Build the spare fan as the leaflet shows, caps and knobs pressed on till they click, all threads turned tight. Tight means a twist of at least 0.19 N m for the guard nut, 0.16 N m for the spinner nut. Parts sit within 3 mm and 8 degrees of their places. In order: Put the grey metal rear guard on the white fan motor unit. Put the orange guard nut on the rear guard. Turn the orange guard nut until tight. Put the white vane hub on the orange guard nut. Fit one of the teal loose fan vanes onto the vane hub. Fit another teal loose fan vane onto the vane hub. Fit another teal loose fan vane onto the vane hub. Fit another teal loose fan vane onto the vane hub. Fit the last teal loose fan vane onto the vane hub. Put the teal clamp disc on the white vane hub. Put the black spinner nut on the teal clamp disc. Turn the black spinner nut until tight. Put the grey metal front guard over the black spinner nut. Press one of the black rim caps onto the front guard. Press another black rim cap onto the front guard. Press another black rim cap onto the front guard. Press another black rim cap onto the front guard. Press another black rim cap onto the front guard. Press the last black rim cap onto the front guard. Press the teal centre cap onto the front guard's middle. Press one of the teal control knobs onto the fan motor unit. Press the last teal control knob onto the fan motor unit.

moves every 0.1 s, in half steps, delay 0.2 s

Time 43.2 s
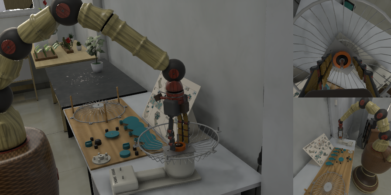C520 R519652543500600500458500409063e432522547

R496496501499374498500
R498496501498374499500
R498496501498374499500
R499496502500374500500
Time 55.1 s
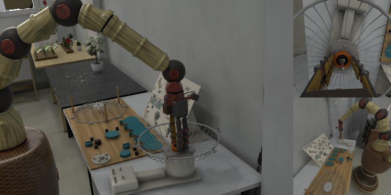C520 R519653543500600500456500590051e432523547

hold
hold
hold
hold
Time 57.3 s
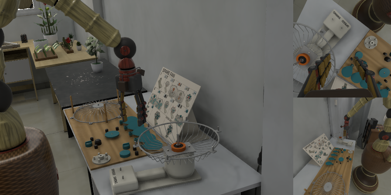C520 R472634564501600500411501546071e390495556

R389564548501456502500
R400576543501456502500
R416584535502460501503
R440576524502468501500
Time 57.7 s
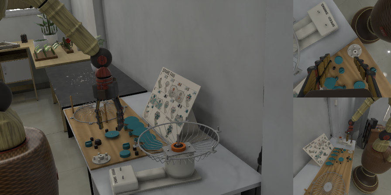C520 R451644573501600499402501519071e384495559

R464562514502476501500
R481550507501482502500
R488546503500484500500
R494546502502488499500
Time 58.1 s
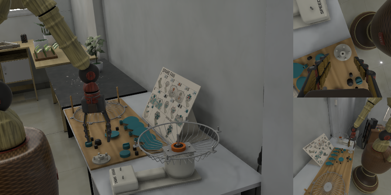C520 R438659579500600499400500495071e388499563

R496544499502492499500
R498526499
R498508499
hold
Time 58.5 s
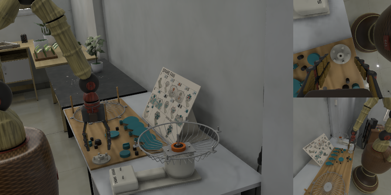C520 R436670580499600500401499486074e397505567

hold
hold
hold
hold
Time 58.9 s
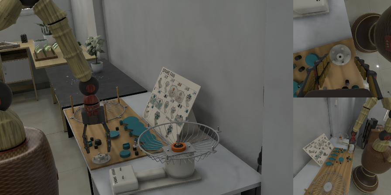C520 R436670580500600500401500486074e397505567

R501498496
hold
R501498496
hold
hold
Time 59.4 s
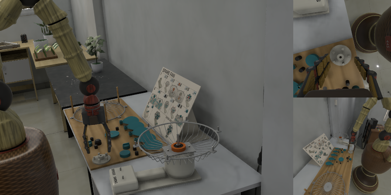C520 R436671580500600500401500486074e397505566

hold
R501512498
R506528498500498500500
R503536497
R501532498
R499520498
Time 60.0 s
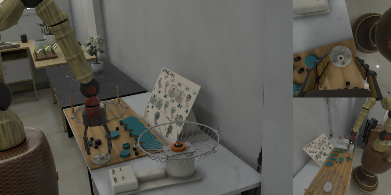C520 R437674580500600500401500486074e400507567

R499506498
hold
R498496499500500500460
R499496498500500500460
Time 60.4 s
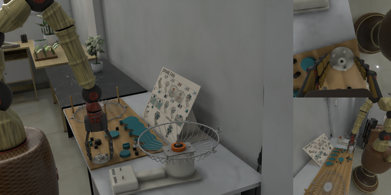C520 R437678580500600500401500485074e404510568

R499496498500500500460
hold
R498498499
R498498499500500500460
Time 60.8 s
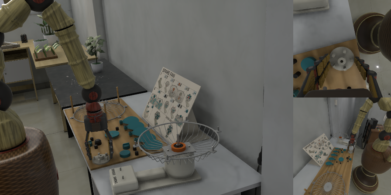C520 R437678579500600500401499485073e404510568

R499498498500500500460
R499498498500500500490
R499498498500500500490
R498498499500500500490
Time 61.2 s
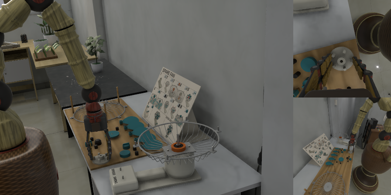C520 R437678579500600500401499485061e404510569

hold
hold
R499498498
hold
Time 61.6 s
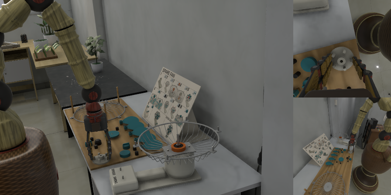C520 R437678580500600500401499485061e404510569

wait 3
R499478498
R499456498
R505430497
R511420493
R514428492502498499500
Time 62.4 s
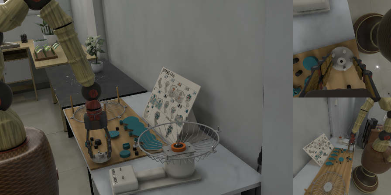C520 R437673579500600500401500485061e398505567

R516444490
R520450489
R529440486
R548424477498498501500
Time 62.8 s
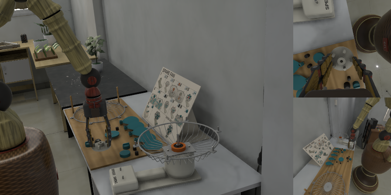C520 R440661578500600500401500484061e391500563

R567410466
R586408458500498500500
R597414453500498500500
R605424451500496500500
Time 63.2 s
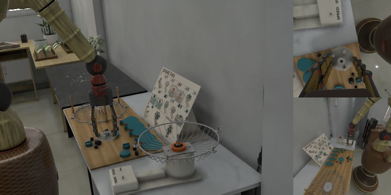C520 R449647574500600500401500483061e385496559

R608434448
R612444445
R616450444498498499500
R619460443499496498500
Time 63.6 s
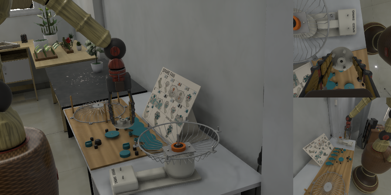C520 R470632565499600501402499482061e390495555

R619470443499496498500
R619486443
R616498446499498496500
R596516456
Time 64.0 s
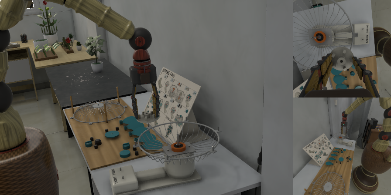C520 R497623552499600501402499480061e409503551

R572526466499498496500
R542532480
R521528492
R506532498499498498500
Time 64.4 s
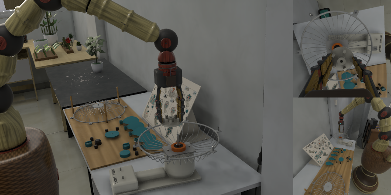C520 R516628543499600501402499479061e423512548

R500536500
R498526501
hold
hold
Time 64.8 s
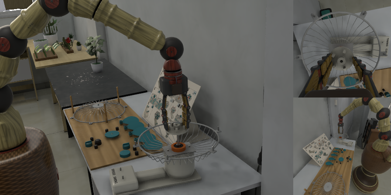C520 R518635542500600500403500477061e426515547

hold
hold
hold
R497496503
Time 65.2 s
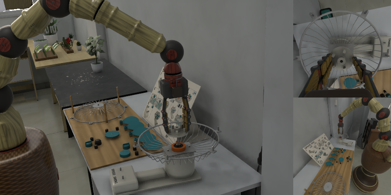C520 R518635542500600500403500478061e426515547

R495496505
hold
hold
hold
hold
